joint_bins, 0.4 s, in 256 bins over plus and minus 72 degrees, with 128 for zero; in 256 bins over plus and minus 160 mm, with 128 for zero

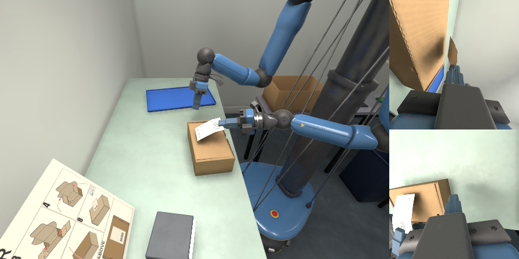R joints 2 6 113 13 -106 12, 504 -182 128, 23 21 -95, -13 -96 -24, 0. L joints -36 -22 116 -32 -20 126, 452 -3 154, 88 -41 -23, 24 -4 97, 0. Torso joints 697. Base. Camera 732 532 635, -23 -72 -65, -96 28 2

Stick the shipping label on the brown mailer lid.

128 128 128 128 128 128 0 120 129 128 110 122 147 1 128 128 128 128
